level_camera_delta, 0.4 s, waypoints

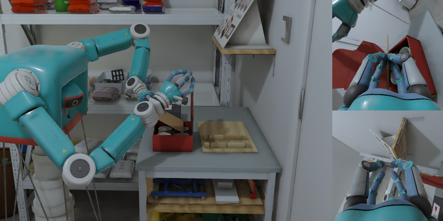R 77 310 1329, 67 -48 56, -21 61 76, 24, tips 0 -18 123, 19 0 123, 0 18 123, -18 0 123. L -37 477 1432, 45 27 -85, -87 36 -34, 2, tips 0 8 122, 8 0 122, 0 -7 122, -9 0 122. Base. Camera 608, 0 31 95, 100 0 0

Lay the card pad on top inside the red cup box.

R534495485528497554501t500499500i500500500m500500500r499500500 L500500500500500500498t500491495i483500489m499518488r517500489 B500500500
